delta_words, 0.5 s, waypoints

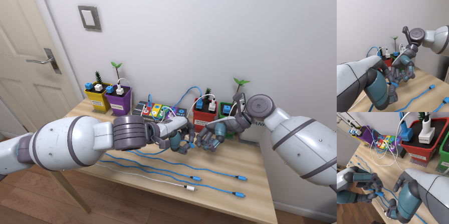R 135 486 359, -62 45 -65, -30 63 72, 12, tips 24 35 133, 26 82 135, 9 54 93. L 89 461 362, 54 84 -3, -42 24 -87, 1, tips 24 -42 133, 27 -70 136, 9 -57 80. Base. Camera 578, 1 65 76, 100 -2 0

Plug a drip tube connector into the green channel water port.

R right 57 up 23 near 26 tipaway 18 ccw 4 tipright 11 open 22t497485506i497515506m500500499 L right 49 up 36 away 36 tipaway 12 cw 25 tipleft 7 close 1t503480490i504519488m500500499 B500500500
